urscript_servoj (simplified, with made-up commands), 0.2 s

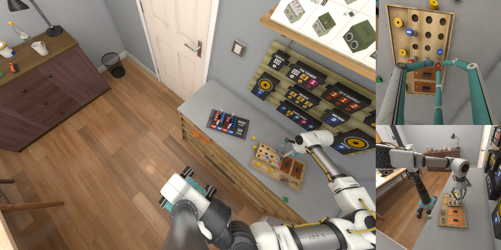R joints 108 47 -123 95 100 -69 58, 620 -310 77, 0 0 -100, 97 -25 0, 27, tips 0 -20 199, 17 10 199, -17 10 200. Torso joints 363. Base. Camera 50 29 1045, 31 26 -92, 63 -77 -1
servoj([1.8904, 0.8128, -2.1455, 1.6617, 1.7406, -1.1999, 1.0122])
rq_move(216)
set_thumb([0.000, -0.020, 0.199])
set_index([0.017, 0.010, 0.199])
set_middle([-0.017, 0.010, 0.200])
set_torso([0.363])
set_base([0.000, 0.000, 0.0000])

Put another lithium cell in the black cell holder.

servoj([1.8505, 0.8172, -2.1307, 1.6572, 1.7110, -1.1852, 1.0176])
set_middle([-0.016, 0.010, 0.200])
set_torso([0.364])
set_base([0.000, 0.000, 0.0001])
